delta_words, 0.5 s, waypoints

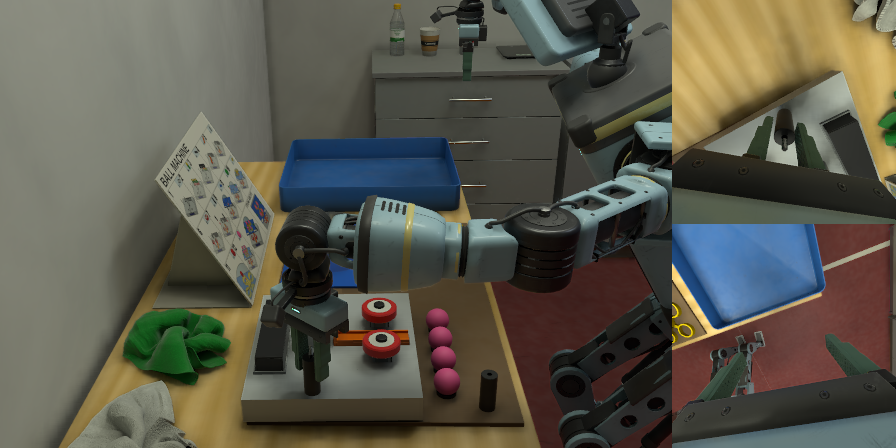R 324 434 1832, 0 100 0, 16 0 99, 110. L -54 629 856, 0 100 0, -72 0 69, 31. Base. Camera 728, -1 42 91, 100 3 0

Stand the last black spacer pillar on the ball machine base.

R right 0 L right 15 up 67 away 1 tipaway 0 B500500500
